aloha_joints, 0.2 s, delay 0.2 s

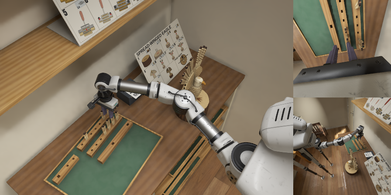R joints 21 103 -95 50 -74 94 113, 907 57 1045, -2 5 -100, 100 9 -1, 28. Torso joints 671. Base. Camera 237 608 2209, 39 -50 -78, -80 -60 -1
[0.374, 1.798, -1.652, 0.871, -1.289, 1.647, 1.979, 0.25, 0.671, 0.000, 0.000, 0.000]

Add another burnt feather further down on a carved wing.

[0.294, 1.747, -1.703, 0.747, -1.344, 1.609, 1.924, 0.25, 0.671, 0.000, 0.000, 0.000]
